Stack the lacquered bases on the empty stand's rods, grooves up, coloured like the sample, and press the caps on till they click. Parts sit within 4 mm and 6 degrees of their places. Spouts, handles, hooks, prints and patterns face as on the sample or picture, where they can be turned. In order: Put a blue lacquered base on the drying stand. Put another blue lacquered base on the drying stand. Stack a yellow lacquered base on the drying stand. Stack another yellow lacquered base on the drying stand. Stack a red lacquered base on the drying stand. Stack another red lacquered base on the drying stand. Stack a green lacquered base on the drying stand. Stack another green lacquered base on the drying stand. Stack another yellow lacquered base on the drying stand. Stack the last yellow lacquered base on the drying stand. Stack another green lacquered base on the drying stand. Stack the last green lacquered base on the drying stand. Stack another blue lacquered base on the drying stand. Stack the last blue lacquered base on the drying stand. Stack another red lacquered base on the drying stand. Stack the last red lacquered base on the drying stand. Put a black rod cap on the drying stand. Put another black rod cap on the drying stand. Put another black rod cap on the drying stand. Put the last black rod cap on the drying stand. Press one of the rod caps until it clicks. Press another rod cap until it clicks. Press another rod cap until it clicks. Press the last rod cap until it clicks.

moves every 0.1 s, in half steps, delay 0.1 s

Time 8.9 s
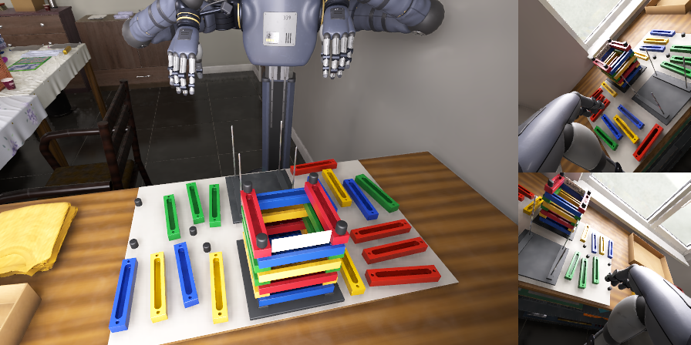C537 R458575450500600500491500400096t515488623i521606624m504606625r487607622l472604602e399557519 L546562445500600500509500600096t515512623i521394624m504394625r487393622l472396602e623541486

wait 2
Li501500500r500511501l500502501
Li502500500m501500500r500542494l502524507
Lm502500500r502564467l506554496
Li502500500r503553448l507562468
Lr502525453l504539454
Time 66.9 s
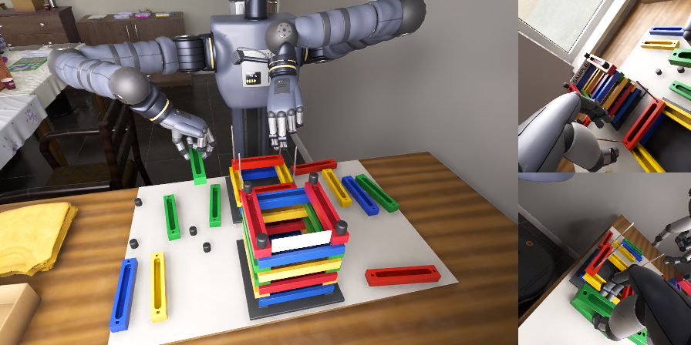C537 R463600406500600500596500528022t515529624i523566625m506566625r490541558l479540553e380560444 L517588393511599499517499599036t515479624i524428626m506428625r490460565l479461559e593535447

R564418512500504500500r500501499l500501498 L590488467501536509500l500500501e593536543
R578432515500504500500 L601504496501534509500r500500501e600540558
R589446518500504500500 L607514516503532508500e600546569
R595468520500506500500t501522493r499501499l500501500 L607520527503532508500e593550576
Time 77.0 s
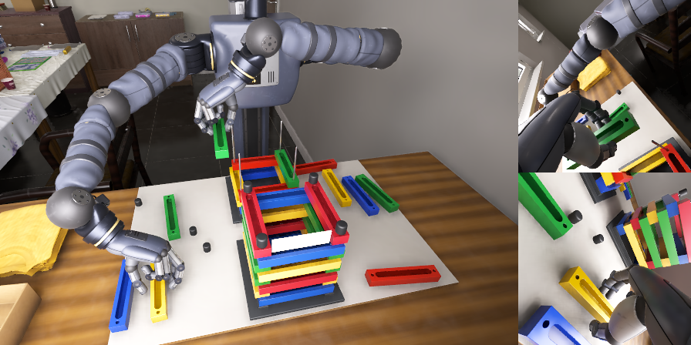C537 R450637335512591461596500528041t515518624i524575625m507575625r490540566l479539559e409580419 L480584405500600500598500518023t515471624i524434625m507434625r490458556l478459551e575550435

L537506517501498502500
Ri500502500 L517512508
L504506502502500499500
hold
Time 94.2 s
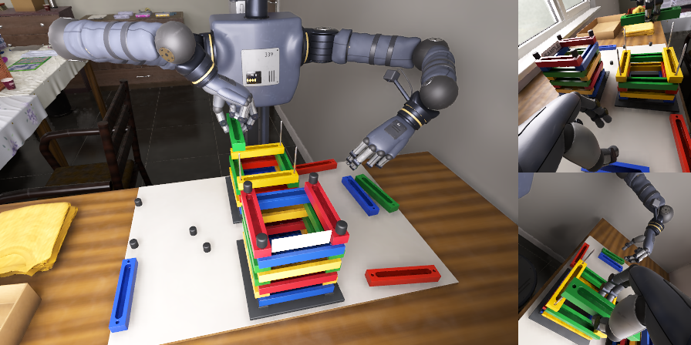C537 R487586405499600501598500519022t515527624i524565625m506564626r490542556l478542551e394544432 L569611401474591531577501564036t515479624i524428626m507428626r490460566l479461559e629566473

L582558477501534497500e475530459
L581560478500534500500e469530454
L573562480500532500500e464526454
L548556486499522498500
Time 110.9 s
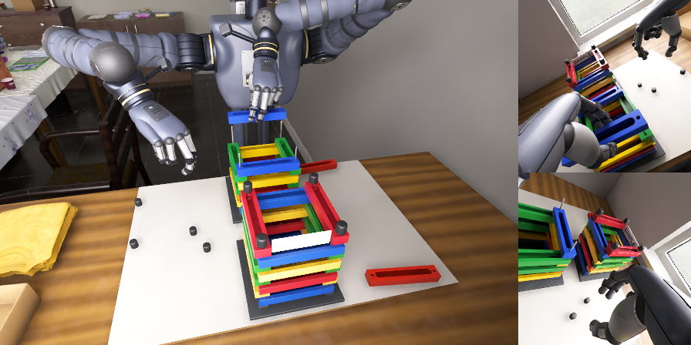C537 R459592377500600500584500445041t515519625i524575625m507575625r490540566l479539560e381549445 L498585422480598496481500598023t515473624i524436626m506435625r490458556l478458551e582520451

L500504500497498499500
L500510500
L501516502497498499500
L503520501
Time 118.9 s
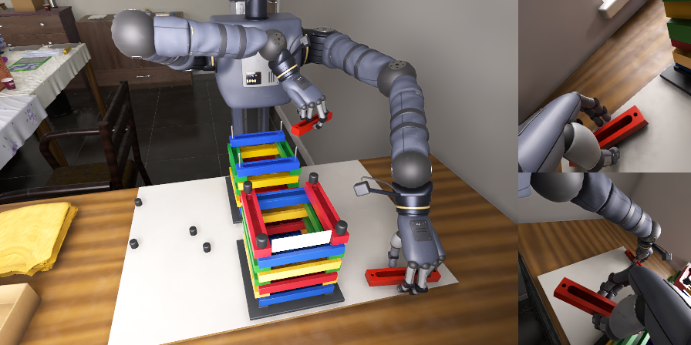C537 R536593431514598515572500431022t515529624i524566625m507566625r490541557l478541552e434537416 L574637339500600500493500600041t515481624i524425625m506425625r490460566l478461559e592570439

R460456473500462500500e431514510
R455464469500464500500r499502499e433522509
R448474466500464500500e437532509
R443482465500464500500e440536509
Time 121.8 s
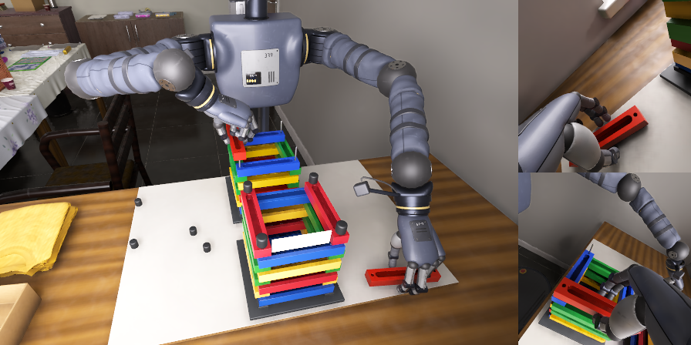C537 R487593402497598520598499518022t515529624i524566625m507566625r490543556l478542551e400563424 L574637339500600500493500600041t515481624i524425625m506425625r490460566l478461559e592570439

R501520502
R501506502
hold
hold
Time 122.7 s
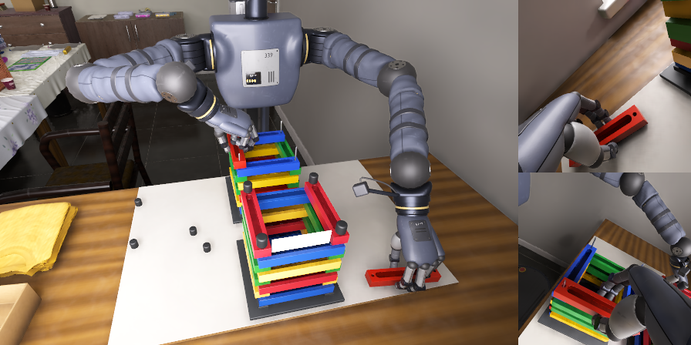C537 R488597402498598520598499518025t515526624i524567625m507567625r490543556l478542551e399566424 L574637339501600500493500600025t515474625i524434625m506434626r490460566l478461559e592570439

R495452496498502501500t500499500e501472502 L500494500t501483494i498505498m500506496r500500497l501500497
R479444478496508500500t500499500i500499500r500499501l500500501e493472507 L499472503t502476491i498508497m500509495e507484500
R460454459493516500500i500499500r500498504l500498504 L499444506501504502500t502478493i499510497r500500497e512468504
R448486443490522499500t500499500i499500500l500499503 L488412515500514500500t502478493i499512497m500513496r500500497l501499498e526448515
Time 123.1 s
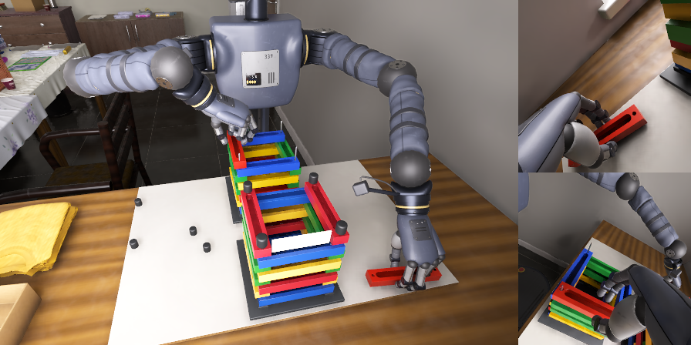C537 R485588398498598518599499514029t515525624i524569625m506569625r490542556l478542551e398560426 L574633339500600500493500600023t515471624i523433625m506433625r490460563l479461557e593566440

R439530437488526500500r500499507l501498505 L478408528500524500500i499512496l501499498e534448521
R442554437487526501500l501500503 L471404537500532500500r500500497l500500498e539454525
R448564443487526501500l500500503 L468408543500536500500m499512495r500500497l500500498e538460526
R454570449487524501500r500500502l500500502 L468410546501538502500e533466526
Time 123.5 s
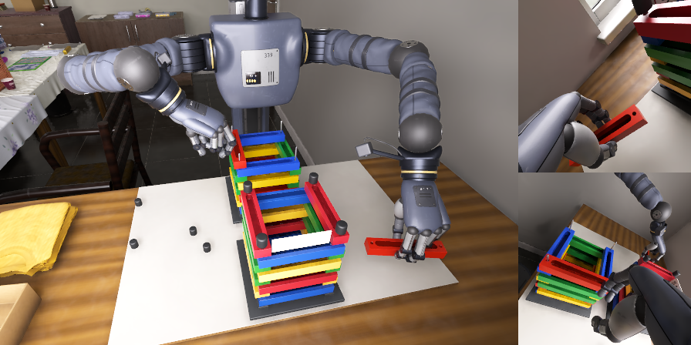C537 R473594385501600510600500495029t515525624i523569625m506569625r490541563l478540556e391564431 L569614345501600500512500599023t515472624i524434625m507434625r490460560l479460554e601556445

R456574452489522502500r500500502 L468412546501538502500i498511497r500499497l500499498e526466526
R463580460490518504500l501500501 L464416548500538500500
R470584467492516503500l501500501 L461426550502538499500
R480584475494512501500 L458436554503538501500r500499499l500499499
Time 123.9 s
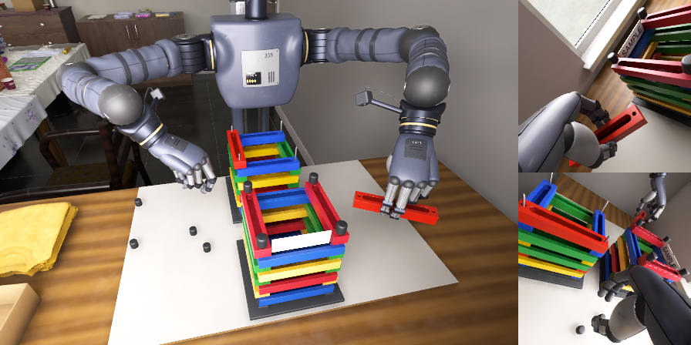C537 R464611375500600503598501480029t515525624i523569625m506569625r490541565l478540558e387570434 L562596356501600499539501592023t515472624i524434625m507434625r490459557l479459552e606549450

R486584485496508500500r500499501 L454446559501538502500
R493570493l500499501e499520503 L452458566501540502500
R496552498e502508499 L447468571500540500500r499499499
R500526500e502506499 L443480576500538500500
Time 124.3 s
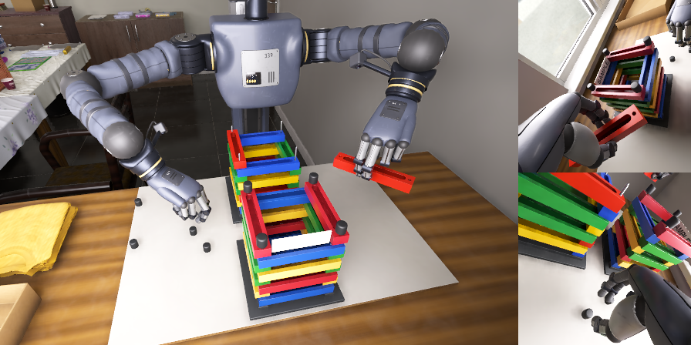C537 R461626372500600500597500475029t515525624i523569625m506569625r490540566l479540559e387574435 L553586367500600500561500579023t515472624i524434625m507434625r490458557l478458551e609548453

R501508502e500502500 L439492580503536501500
L438496581503538501500
L439502583501538502500e507498507
L439502583501538502500e506500506
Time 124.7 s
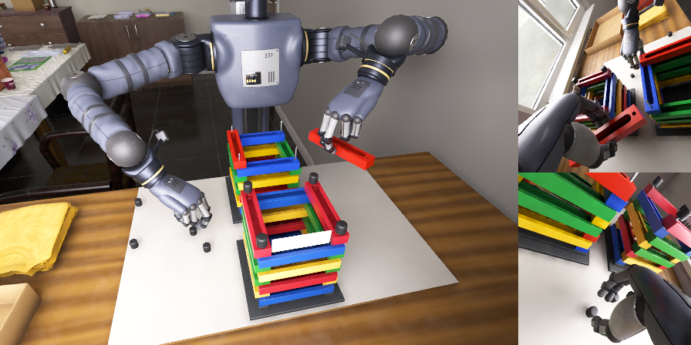C537 R461630372500600500597500475029t515525624i523569625m506569625r490540566l478539559e387574435 L539583386500600500583500556023t515472624i524434625m507434625r490458556l478458551e612547456

L439502583500538500500e499502498
L438504581502536499500e492504491
L439504576503534501500e491504489
L453508560501528502500e492504491
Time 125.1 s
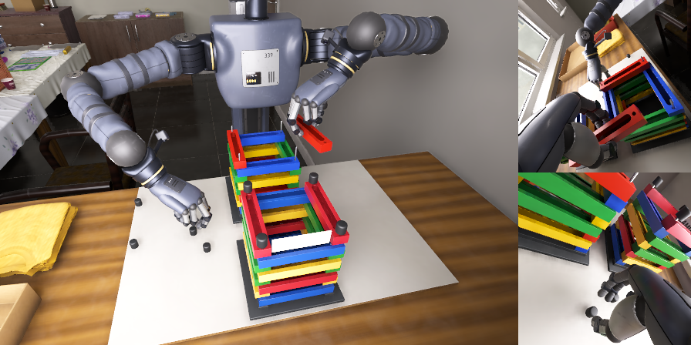C537 R461630372500600500597500475029t515525624i523569625m506569625r490540566l478539559e387574435 L526584404501600500595500531023t515472624i524434625m507434625r490458556l478458551e612548455

L467510545501520502500
L484508524500510500500
L495504508500504500500
hold
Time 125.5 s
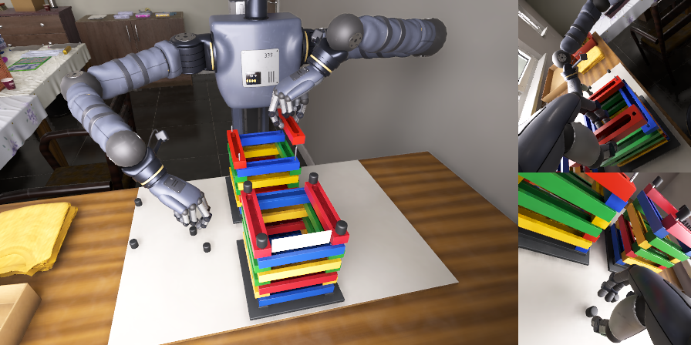C537 R461630372500600500597500475029t515525624i523569625m506569625r490540566l478539559e387574435 L519585412500600499598500519023t515472624i524434625m507434625r490458556l478458551e611548454

hold
R499514498 L500506500499502503500
R499528498 L500512500499502506500
R499534498 L502518499
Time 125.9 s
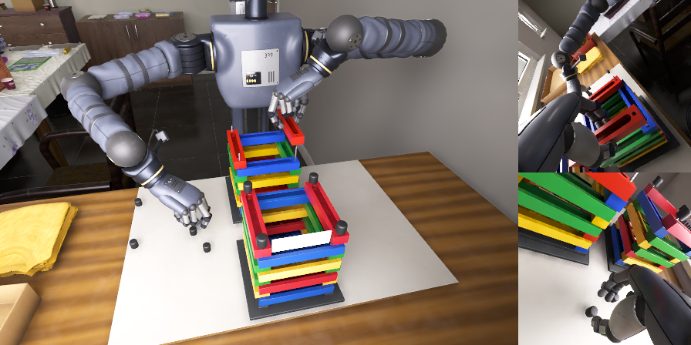C537 R461632372500600500597500475029t515525624i523569625m506569625r490540566l478539559e387575435 L519586412499600499598501518023t515472624i524434625m507434625r490458556l478458551e612550454

R500530500 L502522499
R500518500 L500530500
L500536500
L500536500
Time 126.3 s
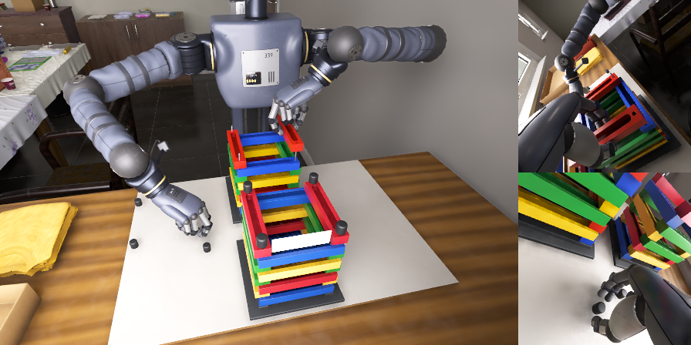C537 R461637371500600500597500475029t515525624i523569625m506569625r490540566l478539559e387577435 L519592411498600499598502518023t515472624i524434625m507434625r490458556l478458551e612553454

L501532502
L501520502
hold
hold
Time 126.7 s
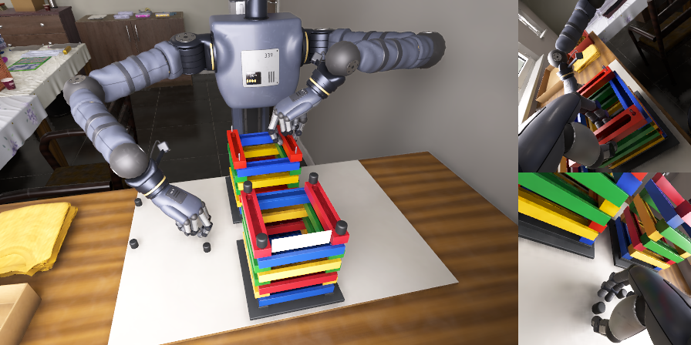C537 R461637371500600500597500475029t515525624i523569625m506569625r490540566l478539559e387577435 L519597412498600499598503518023t515472624i524434625m507434625r490458556l478458551e613556454

Rt500504500i500496500m500496500 Lt502483495i499508498m499509496r500499500
Rt500505500i500495500m500495500 L500500500497500499500t501494499i500503500m500503499r500499500
Rm500495500 Lt500501500i500499500m500499500r500501500
Rt500504500i500495500m500495500 L500496500t500502500i500498500m500498500r500501500
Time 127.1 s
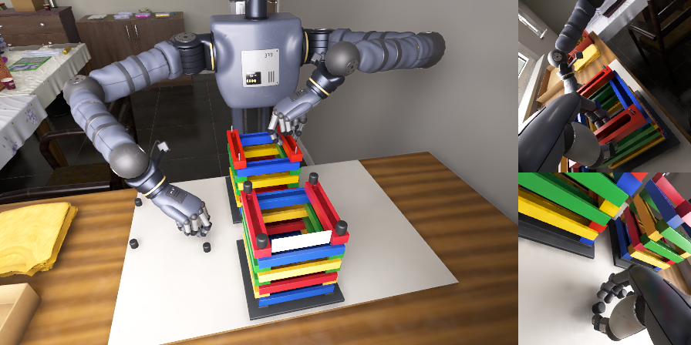C537 R461637371500600500597500475022t515528624i523565625m506566625r490540566l478539559e387577435 L519597411498600498598503518024t516473624i524433625m506434625r490457556l478458551e613556454

Rt500504500i500495500m500495500 L502472499t500503500i500497500m500497500e499482503
Ri500495500m500495500 L505448497503496501500t500504500i500496500m500496500e499470506
Rt500504500i500495500m500495500 L527452490502484499500t500507500i500493500m500493500r500500503l501502502
R501496502t500501500i500499500m500499500 L549472481502470499500i500495500r500501504l501503503
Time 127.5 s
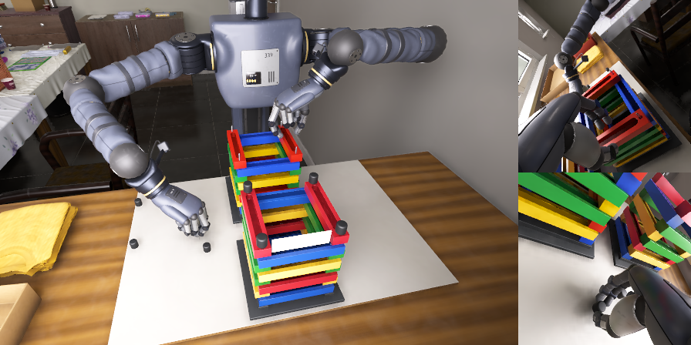C537 R461637371500600500597500475013t515532625i524560626m506559626r490540566l478539559e387577435 L522590410498600499597502523034t516477624i524429625m506429625r490458557l478459551e613551456

R503474501t501507498i500497499m500497499r500501498l501500499 L562490475500464500500r500501507l500502505
R504446502t502514496i499494498m499495497r500500497l501500497 L565502476500462500500
R513422506t502517494i499492497m499493496 L563506477502462499500r500500504l500500503
R525408513r500500497 L561508476502462499500r500500502
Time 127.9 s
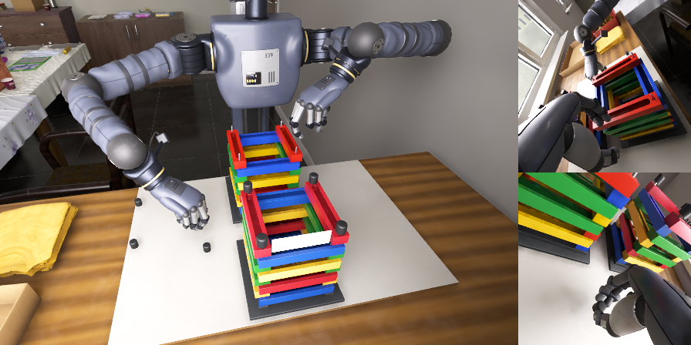C537 R462629372500600500597500475010t515534624i524560626m506559625r490540564l479539558e387575435 L534589406498600499589502546041t515481624i524426625m506425625r490459563l478461556e619550462

R535404518t501516495i498490497m500492497r500500497l501501497e505464492 L562508475502462499500r500500502l501500502e524494535
R542406521t501515495i498489496e510462489 L562508475501462497500e520490532
R545406523r500500497e515464486 L562506475499462498500l501500502e518496529
R545408523t501510497i498492497m500495498r500500497l500500498e518466484 L558506476500464500500r500500501e515498524
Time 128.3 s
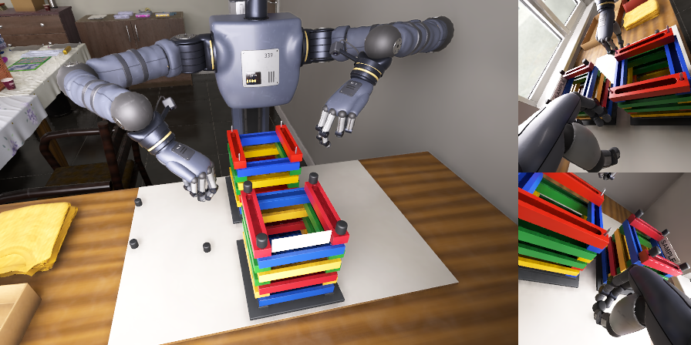C537 R469609376500600500597500475009t515535624i524559626m506558625r490540561l479540555e388568434 L547591400500600500572500569041t515481624i524426625m506425625r490459565l479461558e624549469

R545408523l500500498e523464481 L548506479502470499500l500500501
R550412528r500501497l500500498e524462482 L535506485502480499500
R557424530t502511497l500501498 L519502493500490500500
R562440532
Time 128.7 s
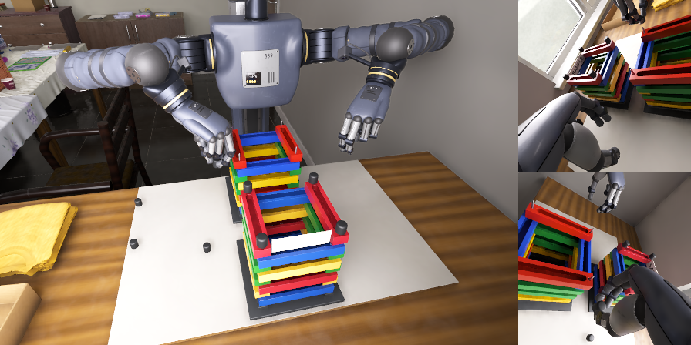C537 R481588382500600500597500475009t515534624i524559625m506558625r490541558l479540552e394558429 L557592396499600500557500582041t515481624i524426625m506425625r490459566l479461559e626550473

R556472529
R542500521m500496498r500501499l500501499
R521510511
hold
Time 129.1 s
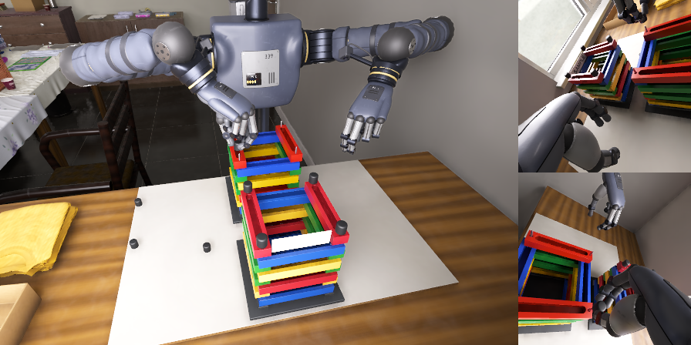C537 R490585387499600500597501475010t515534624i524559625m506558625r490541557l478541551e398556426 L557592396499600500557500582041t515481624i524426625m506425625r490459566l479461559e626550473

Rr499502499
hold
R500502500
R498506497503500498500
R495508496507500496500
